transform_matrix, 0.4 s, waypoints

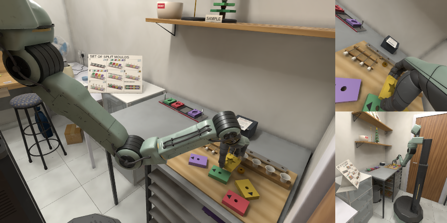R 556 -451 73, 2 0 -100, 100 -4 2, 71, tips 19 10 149, 31 99 150, 9 99 150, -14 51 68. Base. Camera -36 -655 594, 64 60 -48, 70 -71 3
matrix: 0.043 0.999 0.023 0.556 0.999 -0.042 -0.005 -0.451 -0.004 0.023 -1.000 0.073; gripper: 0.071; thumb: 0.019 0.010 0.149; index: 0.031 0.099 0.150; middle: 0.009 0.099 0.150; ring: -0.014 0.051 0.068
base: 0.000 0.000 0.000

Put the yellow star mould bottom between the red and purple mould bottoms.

matrix: 0.042 0.999 0.029 0.610 0.999 -0.042 0.006 -0.344 0.007 0.029 -1.000 0.072; gripper: 0.056; thumb: 0.021 0.029 0.148; index: 0.030 0.090 0.149; middle: 0.008 0.089 0.149
